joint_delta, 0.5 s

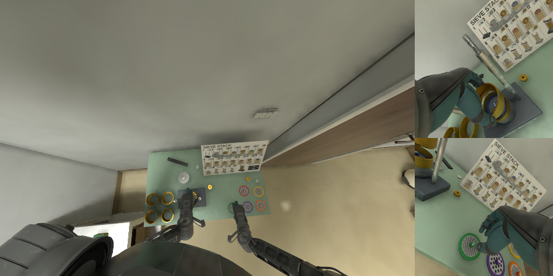R joints -1 41 -88 82 -61 -47 114, 154 -187 846, 10 -3 -99, 94 32 8, 24, tips 14 28 125, 24 66 126, 6 66 125, -10 40 66. L joints -37 14 -43 97 -60 -59 90, 144 104 926, -2 6 -100, -95 -32 0, 75, tips 16 -3 125, 23 -93 125, 6 -92 125, -10 -44 56. Torso joints 709. Base. Head 14 69. Camera 214 14 1847, 35 9 -93, 25 -97 0

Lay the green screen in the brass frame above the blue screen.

R500493500489496502505499t500500500i500500500m500500500r500500500 L505496504491499500503485t499479499i500508501m500512499r500500500 B500500500
